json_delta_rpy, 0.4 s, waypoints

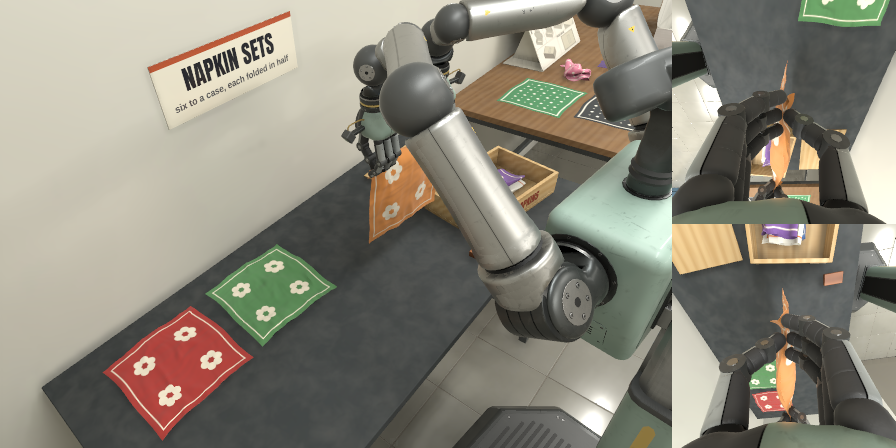R 549 -90 330, 0 0 -100, -100 0 0, 0, tips 0 -7 143, 23 6 146, 0 10 146, -23 7 146. L 552 102 332, 1 -1 -100, 100 1 1, 0, tips 0 8 144, 23 -6 146, 0 -9 145, -23 -6 145. Base. Camera -104 742 934, 61 -47 -64, -66 -74 -9

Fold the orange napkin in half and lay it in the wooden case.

{"right": {"position": {"x": 0.5, "y": 0.6, "z": -0.1}, "thumb": {"thumb_x": 0.0, "thumb_y": 2.6, "thumb_z": -1.0}, "index": {"index_x": 0.0, "index_y": -0.3, "index_z": -0.1}, "middle": {"middle_x": 0.0, "middle_y": -9.5, "middle_z": -4.2}, "ring": {"ring_x": 0.0, "ring_y": -0.3, "ring_z": -0.1}}, "left": {"position": {"x": 0.5, "y": 0.7, "z": -0.3}, "rotation": {"roll": -0.1, "pitch": 0.0, "yaw": 0.0}, "thumb": {"thumb_x": 0.0, "thumb_y": -4.0, "thumb_z": -1.8}, "index": {"index_x": 0.0, "index_y": 0.3, "index_z": -0.1}, "middle": {"middle_x": 0.0, "middle_y": 8.3, "middle_z": -3.7}, "ring": {"ring_x": 0.0, "ring_y": 0.4, "ring_z": -0.2}}, "base": {"forward": 12.9, "left": -114.2, "turn_left": -1.2}}
